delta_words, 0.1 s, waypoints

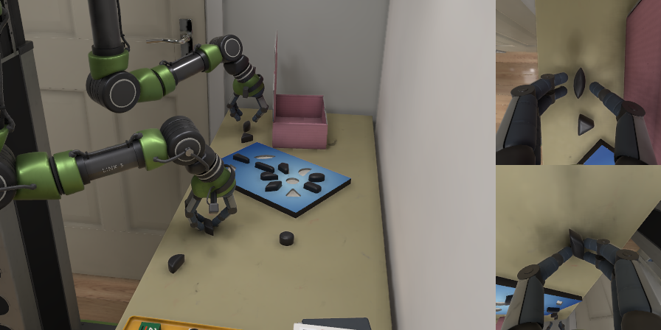R -86 666 1032, -14 96 24, -98 -10 -17, 15, tips 0 -17 145, 12 16 146, -12 14 146. L -3 643 1572, -4 94 33, 97 12 -21, 32, tips 0 26 146, 12 -24 146, -12 -24 146. Base. Camera 1487, 0 46 89, 100 0 0

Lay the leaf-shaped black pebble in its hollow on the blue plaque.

R right 3 up 40 away 20 tipaway 0 close 14t500506498i500496499m500494498 L right 0 tipaway 0 close 1t500500501i500500500m500500500 B500500500
